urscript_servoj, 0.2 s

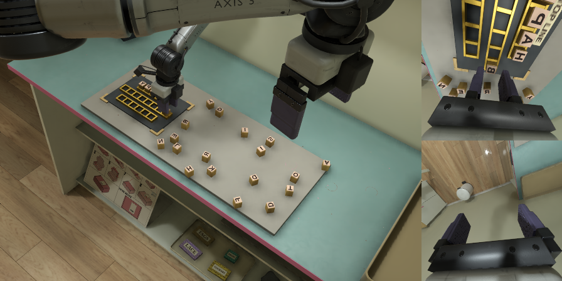R joints 113 4 -98 57 112 -97 53, 607 6 688, 0 0 -100, 0 100 0, 94. L joints -23 55 -72 115 -9 -57 95, -26 269 69, 0 0 -100, -19 98 0, 31. Torso joints 731. Base. Camera 825 -394 1082, -47 48 -74, 67 74 6
servoj([1.9645, 0.0752, -1.7088, 0.9974, 1.9580, -1.6959, 0.9191]) # right
rq_move(0) # right
servoj([-0.4031, 0.9608, -1.2506, 1.9985, -0.1609, -0.9951, 1.6658]) # left
rq_move(171) # left
set_torso([0.731])
set_base([0.000, 0.000, 0.0000])

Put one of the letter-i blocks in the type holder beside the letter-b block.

servoj([1.9655, 0.0741, -1.7085, 0.9943, 1.9582, -1.6974, 0.9173]) # right
servoj([-0.3625, 1.0132, -1.2307, 2.0316, -0.0834, -0.9819, 1.6990]) # left
